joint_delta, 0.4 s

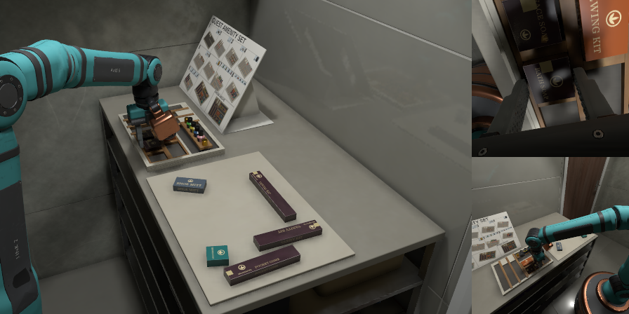R joints -53 6 106 0 68 136, 440 505 41, 0 0 -100, 99 12 0, 51. Camera 311 -718 744, 26 81 -53, 95 -31 1

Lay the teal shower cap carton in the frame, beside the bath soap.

R542451517500534482500
